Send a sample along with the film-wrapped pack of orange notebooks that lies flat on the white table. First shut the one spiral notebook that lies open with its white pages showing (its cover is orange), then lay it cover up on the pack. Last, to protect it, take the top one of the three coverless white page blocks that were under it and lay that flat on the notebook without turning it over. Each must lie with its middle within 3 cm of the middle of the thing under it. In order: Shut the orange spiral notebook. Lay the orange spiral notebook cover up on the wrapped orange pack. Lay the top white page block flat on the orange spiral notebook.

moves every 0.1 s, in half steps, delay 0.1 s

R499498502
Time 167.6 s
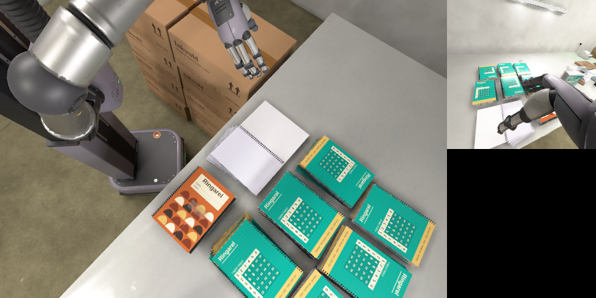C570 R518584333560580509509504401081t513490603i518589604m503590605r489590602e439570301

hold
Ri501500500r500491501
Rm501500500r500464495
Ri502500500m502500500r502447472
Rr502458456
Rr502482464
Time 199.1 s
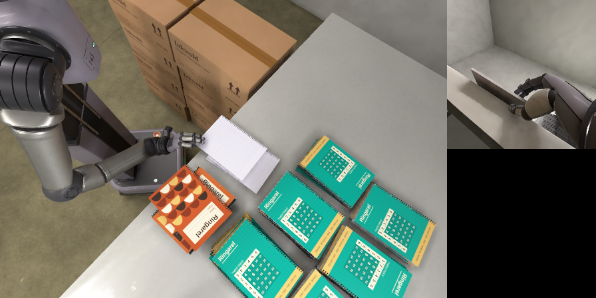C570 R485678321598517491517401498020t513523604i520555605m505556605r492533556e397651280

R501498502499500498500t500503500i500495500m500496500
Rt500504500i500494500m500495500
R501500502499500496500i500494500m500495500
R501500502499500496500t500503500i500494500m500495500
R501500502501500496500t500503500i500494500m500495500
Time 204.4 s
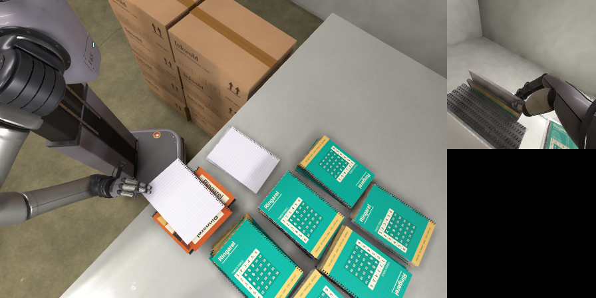C570 R450663278597515481515401497000t512532604i518543604m505543605r492537547e376617260

R501500502501500502500
hold
Rt503531483i498486492m498484489
Rt501516494i500493497m499492496
R501502502t500499500i499500500m499500500
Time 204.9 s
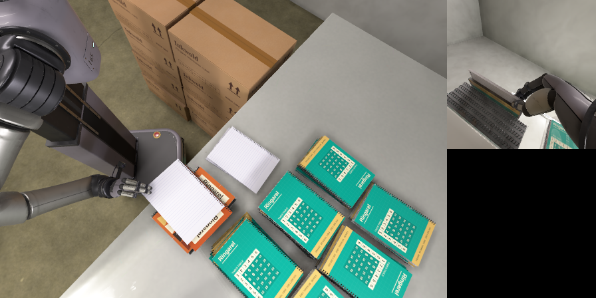C570 R450664278597515481515401497000t512531604i519543604m505543605r492537547e376617260

Rt500498500i498502500m500502500
R503504503t500498500i499503500m501503500
R499502513t500497500i500503500m501503500
R493500527t500494500i500508500m500509499r500499502
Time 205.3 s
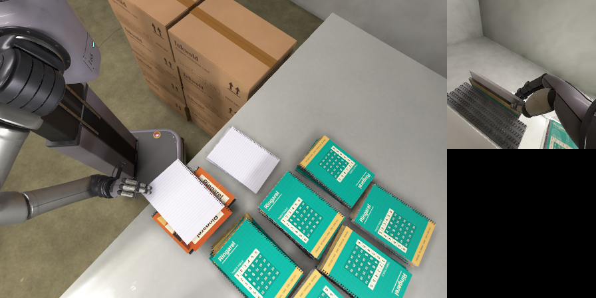C570 R450664278597516481515401496006t512529604i518547605m505547606r492537547e376618260

R489496541i501510500m500510499r500498505
R493492548i501507500m500507499r500498506
R503488547i501502501m500502501r500499505
R518484543i501500501r500499504
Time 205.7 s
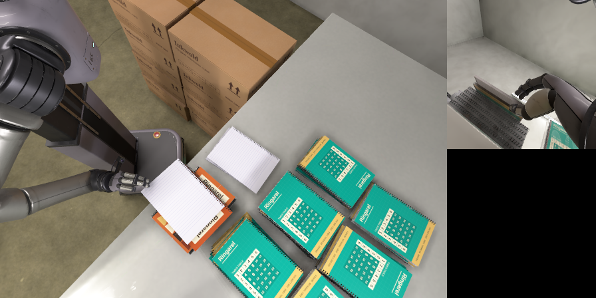C570 R448664285597516481515401497020t512524604i519556605m506557604r492534552e374619262

R530480539
R536478538m500499500e500512506
R534482526e502510506
R532488510
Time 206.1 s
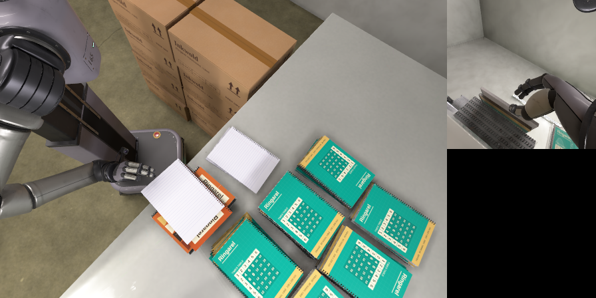C570 R453660291597516481515401496020t512523604i520556606m505556606r492534555e374621263

R529494494
R527498484
R526498480
R526498480
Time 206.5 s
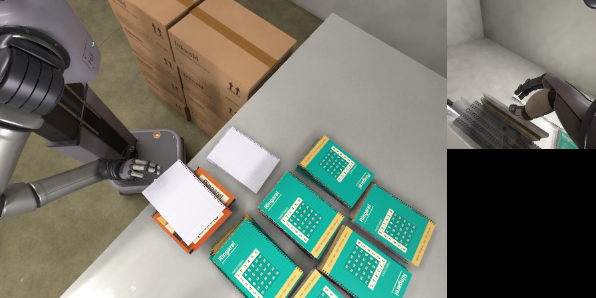C570 R457659290597516481515401497020t512523604i520556606m505556605r492534555e376622262

R520498484t501500501
hold
hold
hold
